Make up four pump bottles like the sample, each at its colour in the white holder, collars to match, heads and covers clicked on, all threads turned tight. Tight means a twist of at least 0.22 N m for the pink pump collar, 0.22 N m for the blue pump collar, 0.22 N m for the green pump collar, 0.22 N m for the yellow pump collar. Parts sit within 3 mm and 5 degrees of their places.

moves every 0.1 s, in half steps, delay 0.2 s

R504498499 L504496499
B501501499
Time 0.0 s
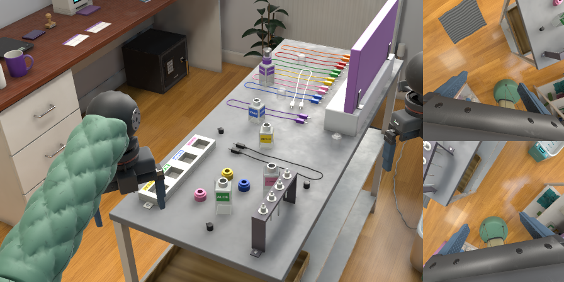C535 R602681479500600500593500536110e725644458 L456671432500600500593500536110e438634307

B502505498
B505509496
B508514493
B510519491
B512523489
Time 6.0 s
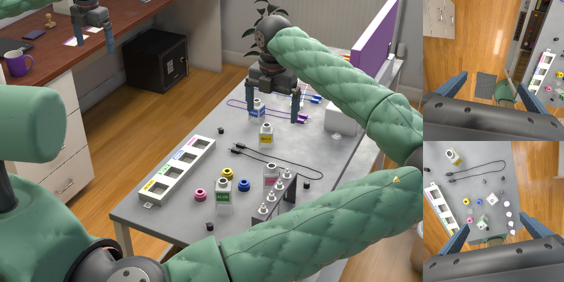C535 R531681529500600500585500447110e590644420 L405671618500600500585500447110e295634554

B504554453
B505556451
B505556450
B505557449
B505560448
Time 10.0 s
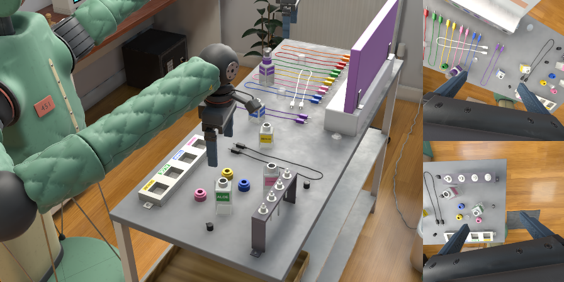C535 R498681495500600500469500405110e404644412 L554671638500600500470500405110e467634730

hold
hold
hold
R487498491 L491506496500502500460
R472498483 L482518495500504500460
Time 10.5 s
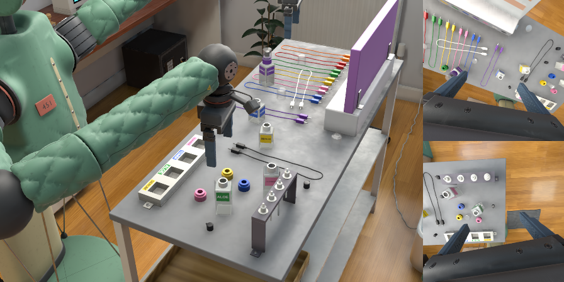C535 R498681495500600500468500405110e403644413 L555671637500600500469500405110e470634730

R451496466 L471540492500508500460
R432496450 L461562488500510500469
R421498441 L453580486500512500500e501528510
R416498438e419516462 L450592485500514500500e501528510
R411498435e411516463 L448600485500516500500e501532510
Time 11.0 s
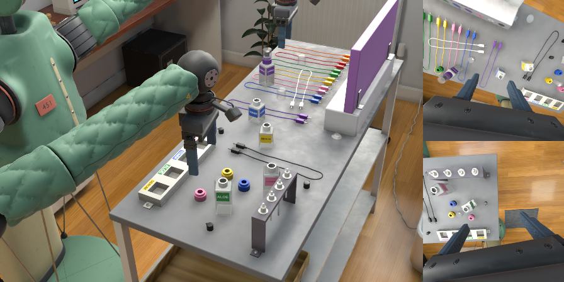C535 R486681486500600500468500405110e392647407 L548683635500600500462500407062e469639733

R414498437e410520467 L450598485500514500500
R413500435 L450600485500514500500
R416498436 L452596484500514500500
R414498437 L457588487500512500500
R411498435 L462576490500512500500e511524495
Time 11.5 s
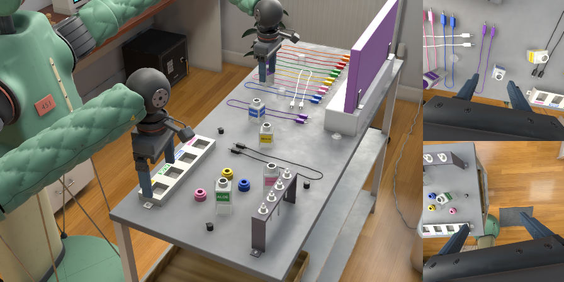C535 R463681469500600500468500405110e365652397 L535711631500600500450500413062e467647738

R411496435 L471552493e510514493
R414496439 L482528495500504500500e509504493
R419498441
R429498447 L498500499
R448498463
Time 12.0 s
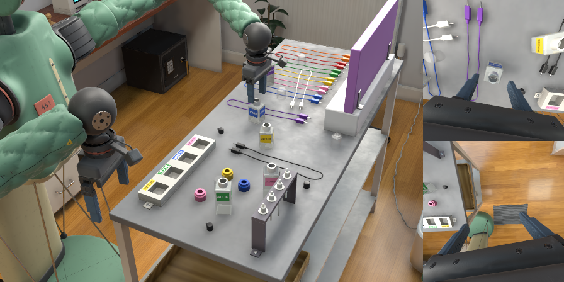C535 R439681451500600500468500405110e335660393 L527727629500600501443501418062e468653739

R469498479
R487498491
hold
R499496502 L499498502
hold
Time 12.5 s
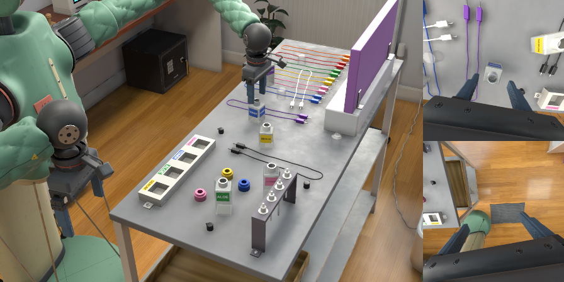C535 R429682444500600500469500405110e320665393 L527727629500600501443501418062e468653739

hold
hold
R497496503 L499496502
L497496503
R497496503 L497496503
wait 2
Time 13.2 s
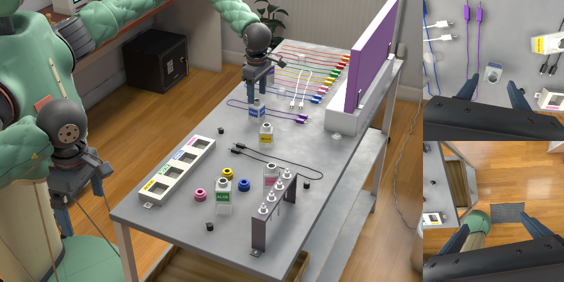C535 R429681444500600500468500405110e320665393 L527727629500600501443501418062e468653739

hold
L499506502
L499516502
L498528501
L500536500
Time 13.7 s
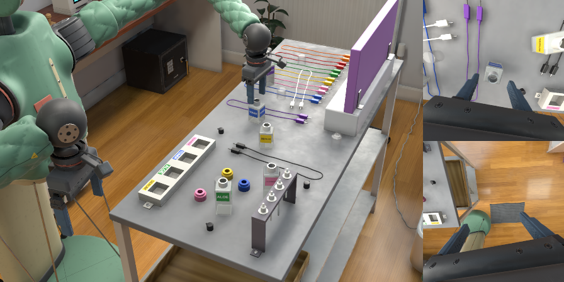C535 R429681444500600500468500405110e320665393 L527728629500600501443501418062e468653739

L499542502
L499540502
L499530502
L499520502499500498477e510502491
L499508502e508496492
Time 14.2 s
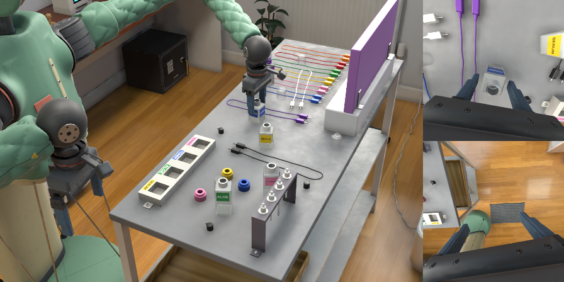C535 R429681444500600500468500405110e320665393 L527739629500600501443500418062e469657738

hold
hold
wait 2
L498496501498500501494
L498486501
L496472499
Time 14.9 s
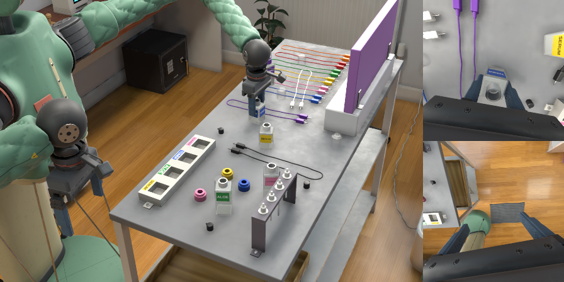C535 R429681444500600500468500405110e320665393 L527741629501600501443501418044e469657738

L484458486
L468452467
L447462444502498499500e526472468
L430478426500496500500
L421486416500496500500
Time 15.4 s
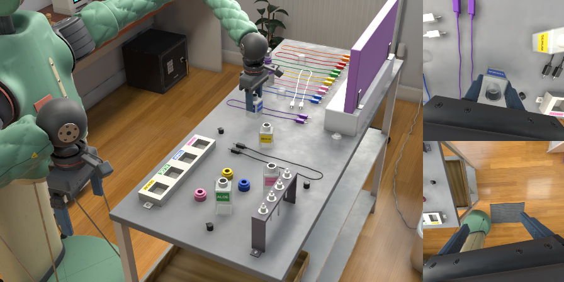C535 R429681444500600500468500405110e320665393 L524733626501600500443500418044e469655738

L419492419501496502500e547480443
L419496419499496502500e548476435
L419498419498496501500e550476426
L419498419498496501500e551478422
L419498419498496501500e551480415
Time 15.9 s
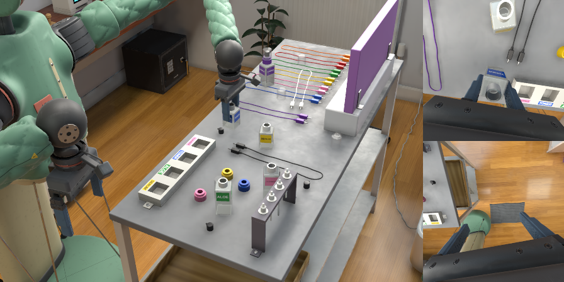C535 R429681444500600500468500405110e320665393 L503730604500600501447501415044e479648725

R499496502 L419498419500496500500e552482405
L422500420500496500500e551484399
L431500430498496501500e541488410
L442500441498496501500e534490420
L457500458e525496435
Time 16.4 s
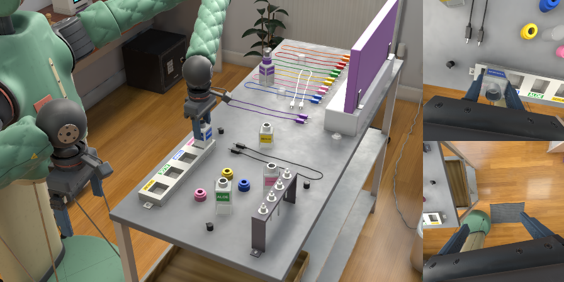C535 R429681444500600500468500405110e320665393 L481730580501600501450501413044e493641701

L475500476e516500460
L487498491
hold
hold
hold
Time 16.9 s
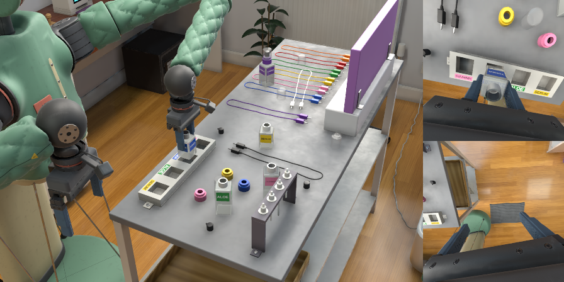C535 R429681444500600500468500405110e321665393 L471731570501600500452501412044e498639687

hold
hold
L499508502
L499518504
L499526504
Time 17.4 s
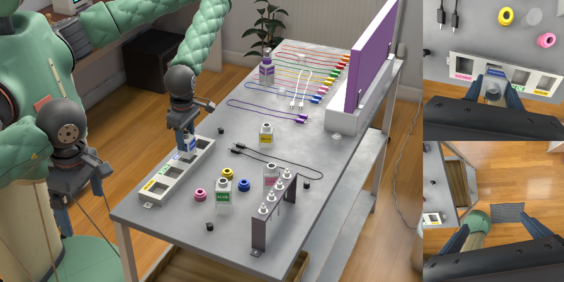C535 R429681444500600500468500405110e320665393 L471731570501600500452501412044e498639687

L499530502
L499530502
L499522502
L499510502
hold
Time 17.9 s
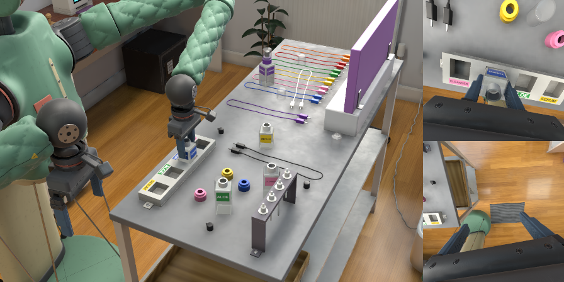C535 R429681444500600500468500405110e320665393 L471739570501600500452501412044e500643686

hold
hold
L499500502500498500515
hold
hold
hold
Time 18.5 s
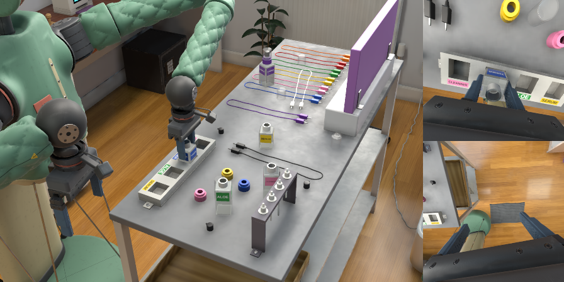C535 R429681444500600500468500405110e320665393 L471739570500600500452501412049e500644686

L498496501
L498484501
L499470502500500500503e496482501
L501450502e492472500
L503432495e490466503
L513422472500494500500e497464480
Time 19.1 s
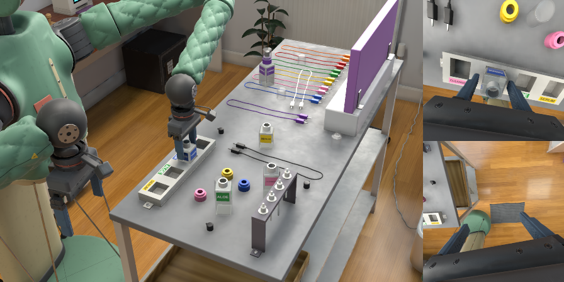C535 R429681444500600500468500405110e320665393 L471737570500600500452501412062e499642686

L528426444500488500500e506464453
L542444420500482500500e515472427
L549464408500478500500e520482414
L552480403500478500500e521492405
L551490401498478501500e520500401
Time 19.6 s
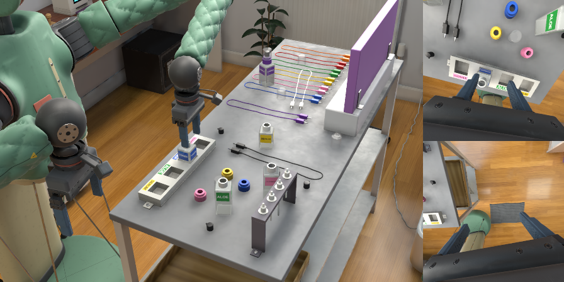C535 R429681444500600500468500405110e320665393 L477719558500600500460501408062e499632678

L552498403498476499500
L551504407499476498500
L546510412499480498500
L538516427498484499500
L528518451498488499500e507518442
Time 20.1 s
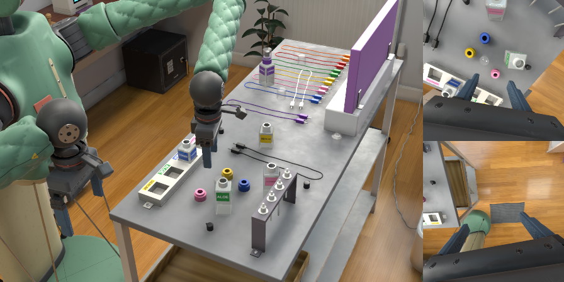C535 R429681444500600500468500405110e321665393 L492717530500600501481501402062e503631652

L514514477
L504506493499498498500
hold
hold
hold
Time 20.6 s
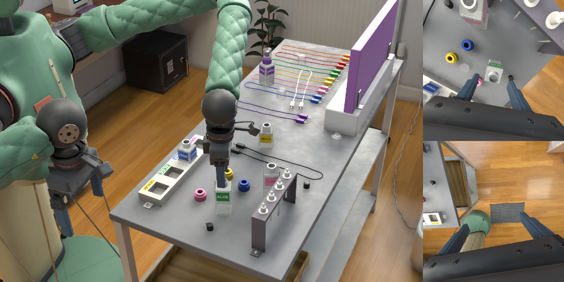C535 R429681444500600500468500405110e321665393 L498721518500600501490501400062e504633640

L499506502
L499516502
L499528504
L499534504498498501500
L499538502
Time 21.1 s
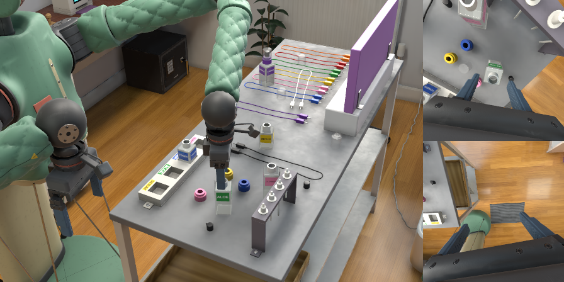C535 R429681444500600500468500405110e321665393 L498723518500600501491501400062e505635640

L499540502e507526481
L499530502
L499518502
L499508502
hold
